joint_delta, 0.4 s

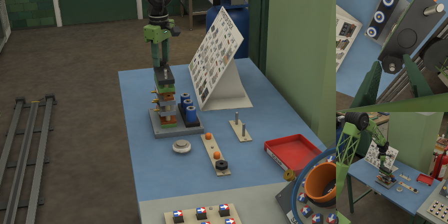R joints -6 30 110 0 41 49, 771 70 206, 0 -1 -100, -68 -74 1, 44. Torso joints 610. Base. Camera 592 -1401 793, 11 88 -46, 99 -16 -5

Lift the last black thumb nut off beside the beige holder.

R501500501503497874500 B500500500
